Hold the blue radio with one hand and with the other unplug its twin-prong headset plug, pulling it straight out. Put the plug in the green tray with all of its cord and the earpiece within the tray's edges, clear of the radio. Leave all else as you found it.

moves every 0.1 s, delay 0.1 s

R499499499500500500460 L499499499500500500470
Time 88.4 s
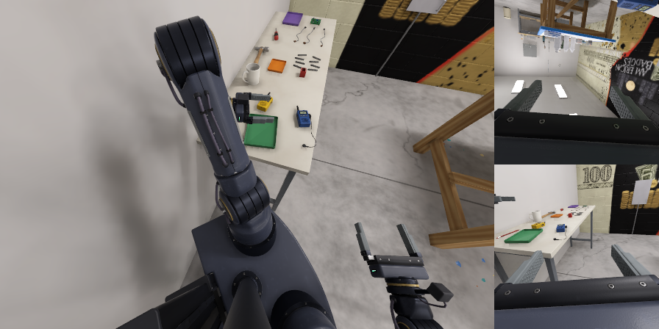C560 R596628275504507600600498496110e600549193 L522608373600507503497504600110e475539329

R499499503500499498460 L503502500503502503500
R498499508500497495460 L508505502506504507500
R497499514500494492500 L512508504510507510500
R496498518500493490460 L514510505512508512500
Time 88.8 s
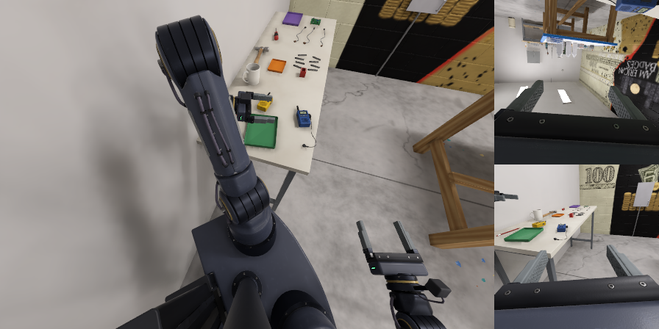C560 R595628278500507600600492500081e601549195 L525610374599515498503497600091e476539329

R496498519499493489460 L514512505512508513500
R496498519499493489460 L514512505512508514500
R496498519499492489472 L514511505512508514500
R496498520500492489500 L514511505513508514500
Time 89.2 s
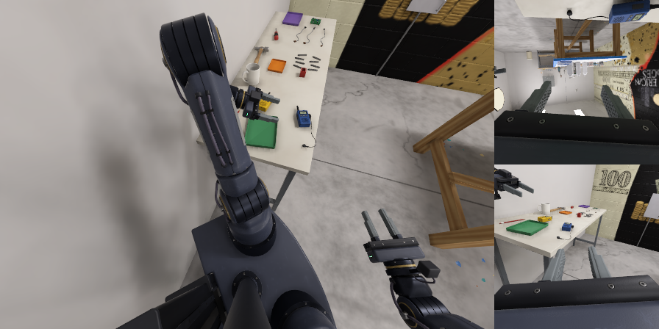C560 R594627286491509599597476511024e600549200 L531616376593535491517482597080e478538328

R496498519500492489500 L514511506513508514500
R496499519499493489500 L514511506512509514500
R496498519499493489500 L514510506512509513500
R495498519499492489500 L513511506512508513500
